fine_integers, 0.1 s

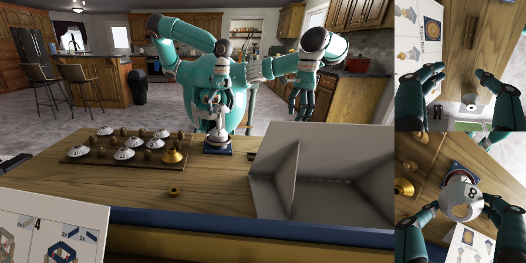R 369 117 174, 0 1 -100, -76 65 1, 74, tips 0 -47 146, 12 45 147, -12 44 147. L 415 398 203, 0 -1 -100, -95 -30 0, 57, tips 0 37 146, 12 -37 147, -12 -37 147. Base. Camera 1119 260 423, -86 -28 -42, -31 95 0
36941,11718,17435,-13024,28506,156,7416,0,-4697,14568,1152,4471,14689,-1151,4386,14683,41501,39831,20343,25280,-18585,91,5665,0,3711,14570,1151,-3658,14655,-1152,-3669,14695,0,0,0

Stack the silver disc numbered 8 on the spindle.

36942,11723,15135,-13020,28474,208,5904,0,-3810,14539,1151,3811,14679,-1152,3750,14668,41509,39798,20371,25279,-18585,96,5652,0,3727,14568,1151,-3605,14651,-1151,-3676,14690,7,-6,0
